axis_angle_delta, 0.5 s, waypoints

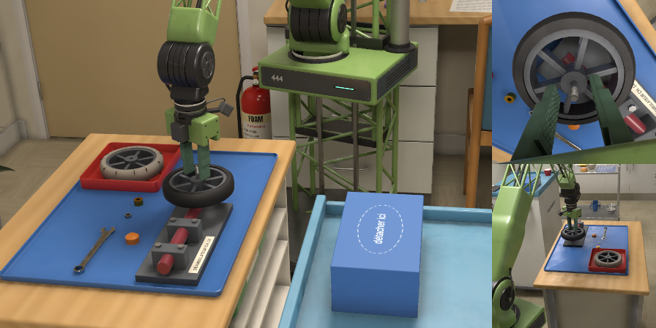R 825 104 844, 0 0 -100, 21 98 0, 37. Base. Camera 2039 1010 1600, -75 -49 -44, -52 85 -6

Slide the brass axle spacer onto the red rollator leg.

position: 0.2 -3.3 4.5; gripper: 3.4
base: 0.0 0.1 0.0
